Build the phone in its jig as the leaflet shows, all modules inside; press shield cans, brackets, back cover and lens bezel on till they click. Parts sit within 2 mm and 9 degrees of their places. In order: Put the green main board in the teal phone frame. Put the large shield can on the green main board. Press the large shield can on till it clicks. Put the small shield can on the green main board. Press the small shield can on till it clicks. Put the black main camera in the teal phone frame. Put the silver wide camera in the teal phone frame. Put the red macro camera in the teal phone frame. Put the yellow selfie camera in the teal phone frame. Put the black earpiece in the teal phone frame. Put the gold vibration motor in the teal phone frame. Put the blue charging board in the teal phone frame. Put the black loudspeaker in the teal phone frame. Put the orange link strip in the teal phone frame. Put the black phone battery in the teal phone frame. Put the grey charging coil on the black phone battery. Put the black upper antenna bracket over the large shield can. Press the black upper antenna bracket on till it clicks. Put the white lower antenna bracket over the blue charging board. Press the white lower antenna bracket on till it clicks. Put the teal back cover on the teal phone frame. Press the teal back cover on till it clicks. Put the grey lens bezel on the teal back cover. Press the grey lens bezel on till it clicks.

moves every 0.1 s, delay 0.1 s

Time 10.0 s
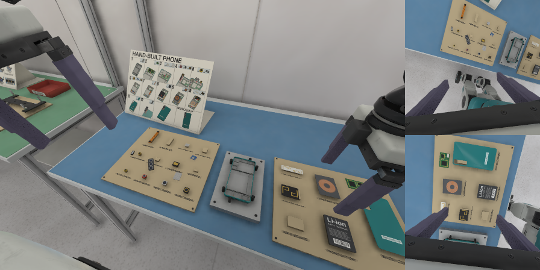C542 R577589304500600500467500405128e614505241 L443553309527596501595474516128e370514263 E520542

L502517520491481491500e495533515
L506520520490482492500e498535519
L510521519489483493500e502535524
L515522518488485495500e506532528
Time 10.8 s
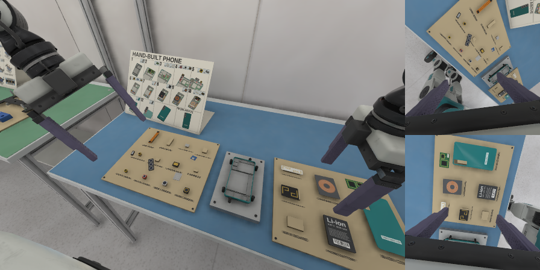C542 R577589304500600500467500405128e614505241 L452571325547588490567471568128e372542283 E520542

L532521512491491506500e524506535
L530519511493491508500e525502532
L528517510495492510500e527498531
L525515510498492512500e527493528
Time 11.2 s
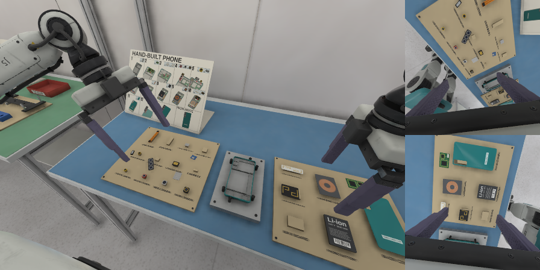C542 R577588304500600500467500405128e614504241 L466579331541590483558488580128e383545298 E520542

L522514510500492512500e527489525
Re500500500 L519512510501493512500e525485521
L514509510502493512500e525484518
L511507511504493512500e523484515
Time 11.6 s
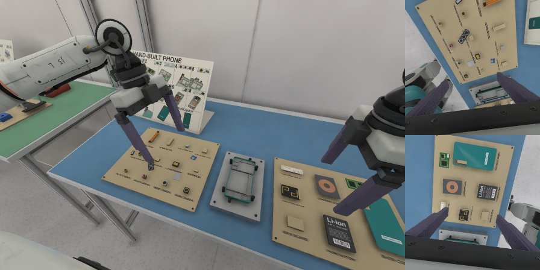C542 R577589304500600500467500405128e614504241 L476586335526595485550501587128e395541310 E520542

L508506511505493511500e521483512
L506503511505493510500e518483509
L503501510506494509500e516485507
L502501509505496507500e514485505
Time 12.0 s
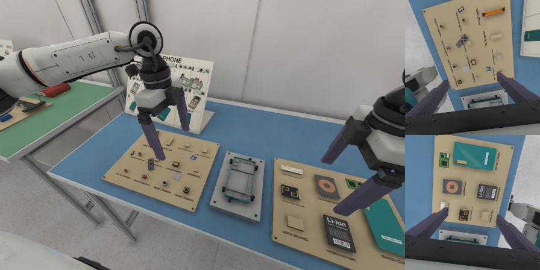C542 R577589304500600500467500405128e614504241 L479588340510599492539503592128e405534316 E520542

L501501507504497505500e510488503
L500500506503497504500
L500500503502498502500
L500499501501499501500
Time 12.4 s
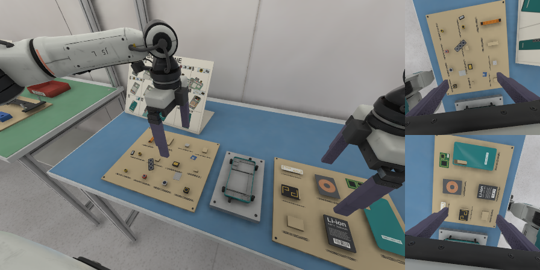C542 R577588304500600500467500405128e614504241 L480589343501600499534501594128e410529317 E520542

hold
L500500500
hold
E499500
E486506
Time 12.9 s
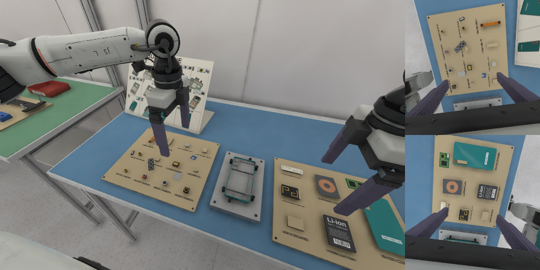C542 R577588304500600500467500405128e614504241 L480589344500600500533500594128e410528317 E520542

E462516
E439526
E431529
E447523
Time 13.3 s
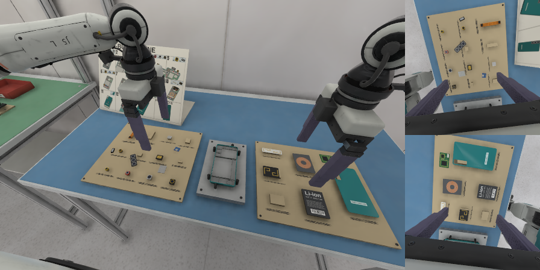C545 R567588314500600500480500402128e611503256 L466588341500600500521500598128e400527306 E513545

hold
hold
hold
hold
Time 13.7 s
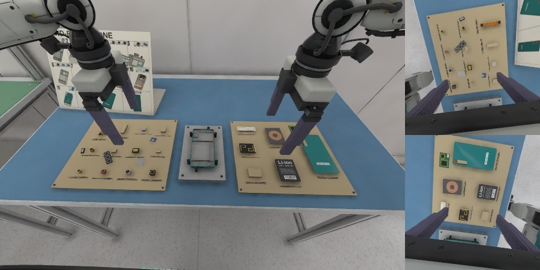C550 R551586326500600500498500400128e605502277 L446586333500600500502500600128e388526287 E502550

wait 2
R505502504500500500460
R511505509500500500460
R520509516500500500460
R528512523
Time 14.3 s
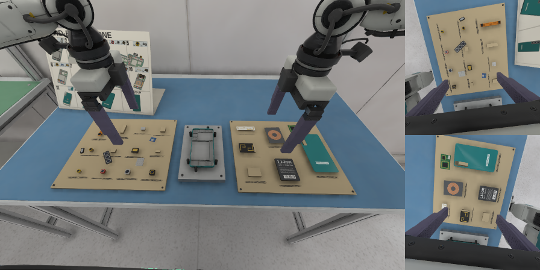C550 R553587328500600500498500400128e606503277 L446586333500600500502500600128e388526287 E502550

R535515529501500500460
R539517532501500500460e508522505
R540518533501500500473e505522507
R540518533e500520510
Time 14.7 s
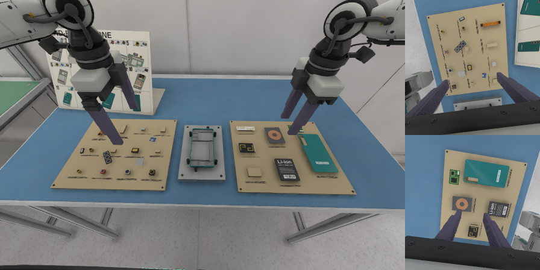C550 R567593340500600500498500400048e609511279 L446586333500600500502500600128e388526287 E502550

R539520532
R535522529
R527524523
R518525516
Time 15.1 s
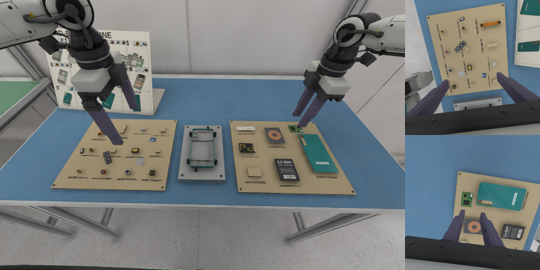C550 R584602353499600500498500400041e608520283 L446586333500600500502500600128e388526287 E502550

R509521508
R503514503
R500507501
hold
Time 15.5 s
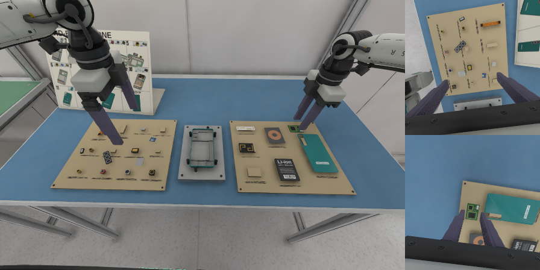C550 R589611357499600500498500400041e606526286 L446586333500600500502500600128e388526287 E502550

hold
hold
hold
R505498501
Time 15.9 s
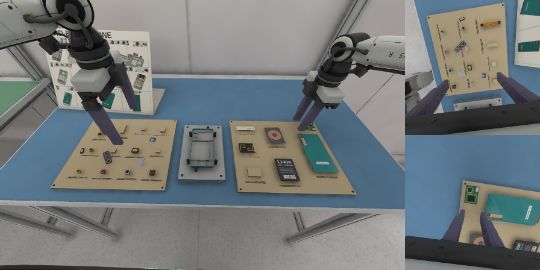C550 R589612357500600500498500400041e606526286 L446586333500600500502500600128e388526287 E502550

R512496502
R520495504
R525497505500500500505
R520502503
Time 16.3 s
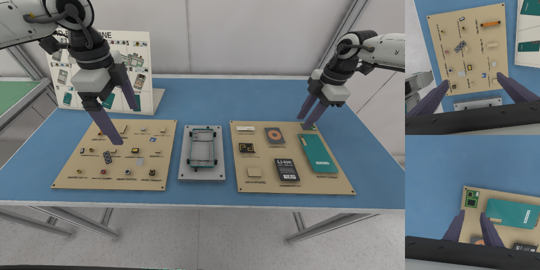C550 R594610358500600501498501400041e607526286 L446586333500600500502500600128e388526287 E502550

R511505501
R504504501
R501501501500500499500
hold
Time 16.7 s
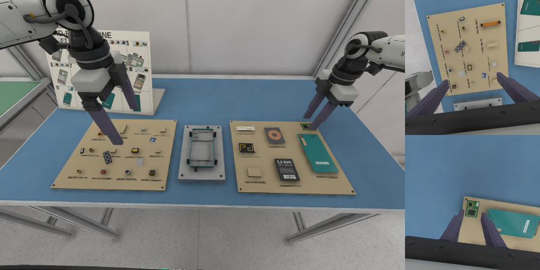C550 R600611359500600500498500400046e607528286 L446586333500600500502500600128e388526287 E502550

hold
hold
hold
R503497500
R506495501
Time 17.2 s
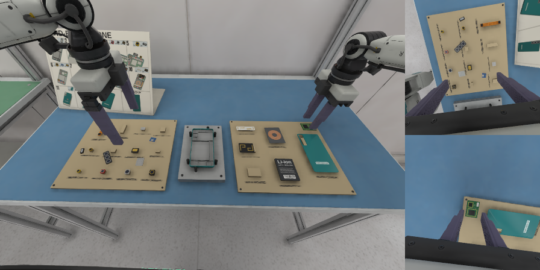C550 R600611359500600500499500400046e607528286 L446586333500600500502500600128e388526287 E502550

R506499501
R503504500
R501504500
hold
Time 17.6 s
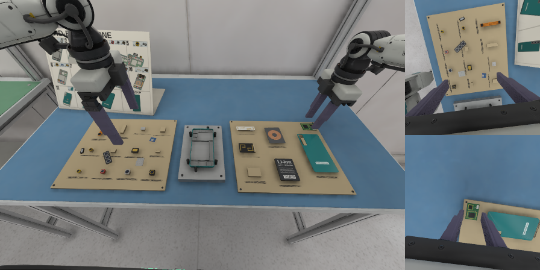C550 R602611359500600500498500400046e607528286 L446586333500600500502500600128e388526287 E502550

hold
R500505500
R500509500
R500511500
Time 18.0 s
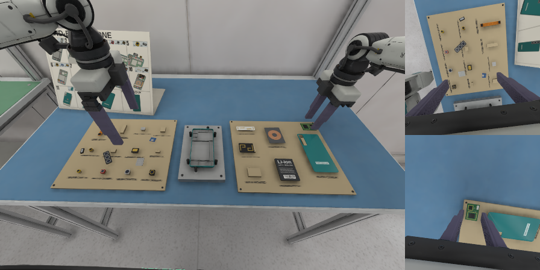C550 R602613360500600500498500400046e607529286 L446586333500600500502500600128e388526287 E502550

R500511500
R500509501
R500506501
R500504500
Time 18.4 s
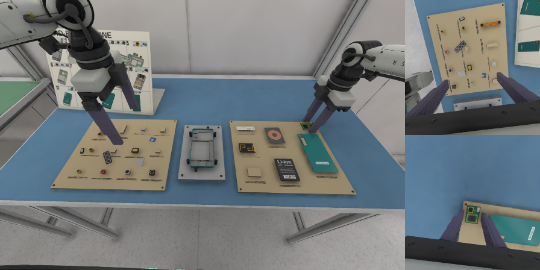C550 R602617360500600500498500400046e607531287 L446586333500600500502500600128e388526287 E502550

hold
hold
R500501500500500500486
hold
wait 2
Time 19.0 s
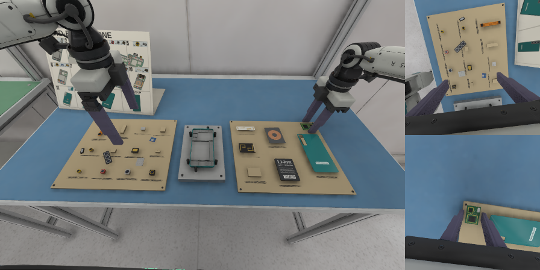C550 R602618360500600500499500400046e607531287 L446586333500600500502500600128e388526287 E502550

hold
hold
hold
R500501500500500501495
hold
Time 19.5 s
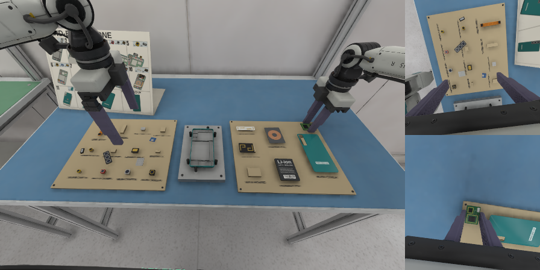C550 R602618360500600500499500400035e607531287 L446586333500600500502500600128e388526287 E502550

hold
R500495500
R498489500
R490482499
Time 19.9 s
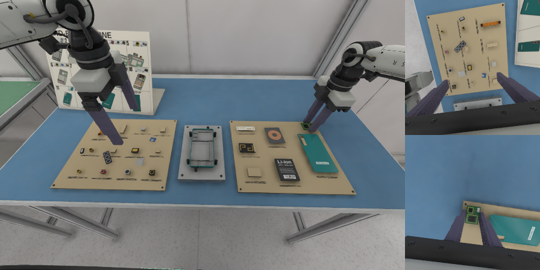C550 R602616360500600500498500400035e607531287 L446586333500600500502500600128e388526287 E502550

R479479496e499483498
R465482494e496480499
R455489492e494485501
R451495491
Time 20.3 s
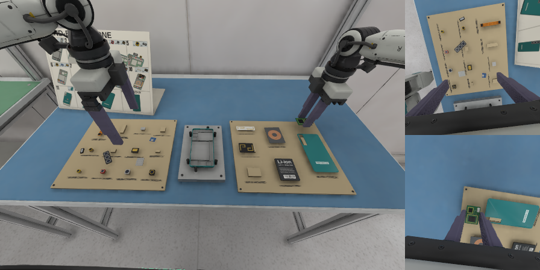C550 R590608358500600500498500400035e607525286 L446586333500600500502500600128e388526287 E502550

R450497491
R450497491
R450497491
R450498491
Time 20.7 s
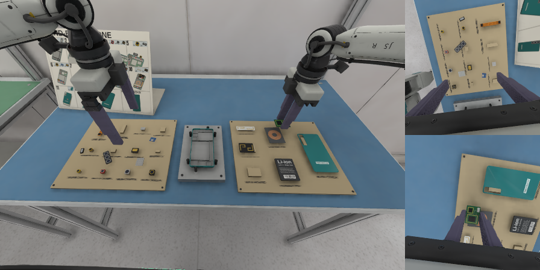C550 R569607354500600500498500400035e602521288 L446586333500600500502500600128e388526287 E502550

R450498491499501500500
R450498491e475493511
R450498491e474493510
R451498491e473495510
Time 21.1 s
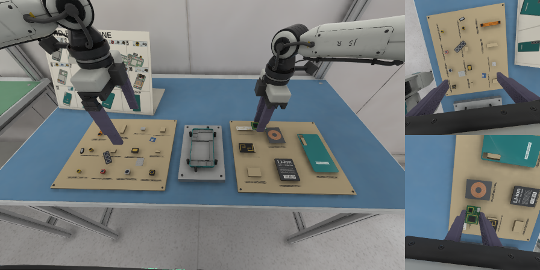C550 R547606350501600499497499400035e592518293 L446586333500600500502500600128e388526287 E502550

R450498491e472496509
R450497491
R450497491
R452498492
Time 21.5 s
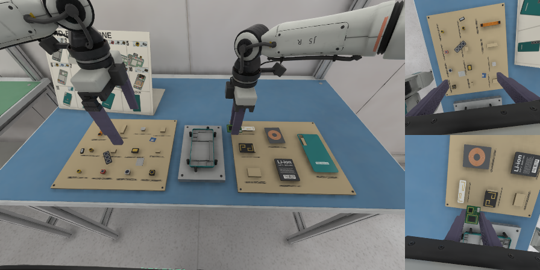C550 R524605346501600499497499400035e579516297 L446586333500600500502500600128e388526287 E502550

R455500492
R462501493
R470502494
R481504497
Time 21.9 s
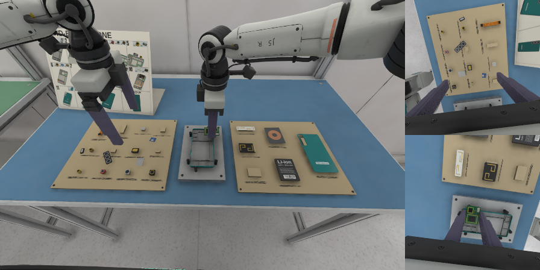C550 R506605343501600500497500400035e566518300 L446586333500600500502500600128e388526287 E502550

R491507499
hold
R500502500
hold
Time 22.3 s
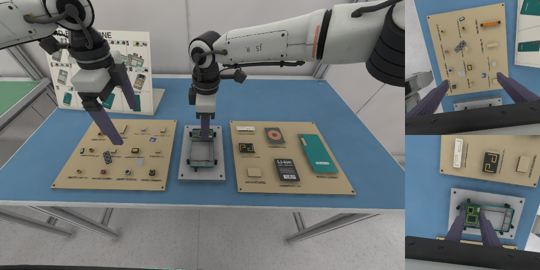C550 R502607342500600500497500400035e561519301 L446586333500600500502500600128e388526287 E502550

hold
R500502501
R501504503
R501505502
R500505501
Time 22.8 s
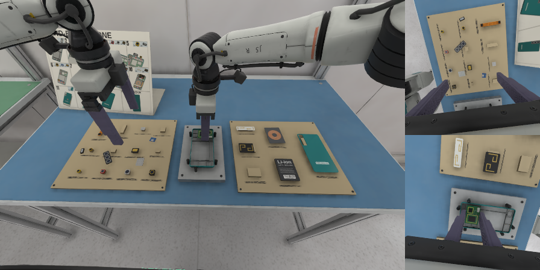C550 R503608343500600500497500400035e561520301 L446586333500600500502500600128e388526287 E502550

R500504501
R500502500500501500510
R500501500500501500506
hold
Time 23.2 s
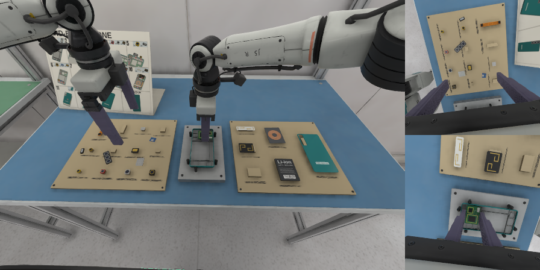C550 R503610343500600500497500400035e561521301 L446586333500600500502500600128e388526287 E502550

hold
hold
hold
hold
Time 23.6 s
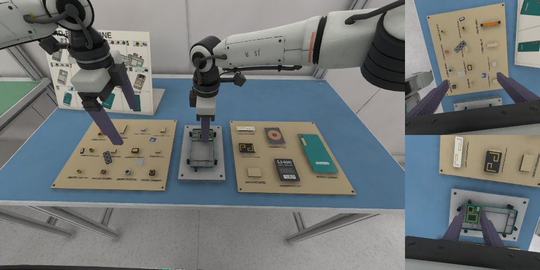C550 R503610343500600500497500400041e561521301 L446586333500600500502500600128e388526287 E502550

hold
R500494500500498500500 L501504497500500500460
R502488499500496500500 L502510493500500500460
R510486495501491500500 L503518487500499500460
R518488491501485500525e522487495 L505526482
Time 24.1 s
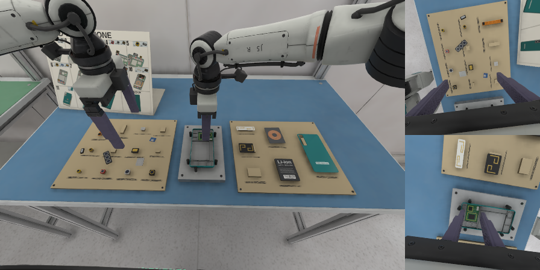C550 R503607342500600500501500400041e562520301 L447589331500600500502500600128e387527286 E502550

R523491489500482500500e525488494 L506533480500499500500
R524494488499482500500 L506536480500499500460
R525495488499482500500 L504533485500499499460
R525496488500482500500 L502528490500499499467
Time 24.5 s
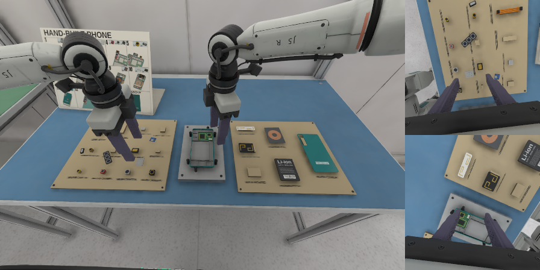C550 R513603338500600500528500404066e573515298 L449604323500600500500500600061e385532285 E502550

R525497488500482500500 L501520495500499500500
R525497488499483500500 L501513499
R526496488499483499500 L501506500
R525496488500482499500
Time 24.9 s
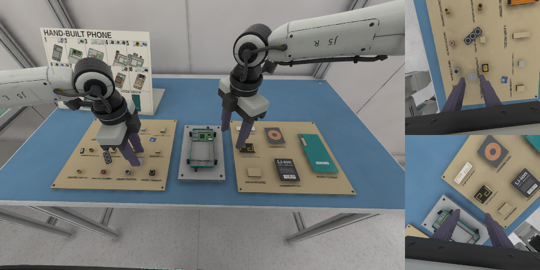C550 R525601332499600500553501415066e585513294 L450612321500600500499500600038e384536285 E502550

R525497488500482500500
R525497488499482500500e523498487
R525497488499482499500 Le500498500
R525497488500482499500
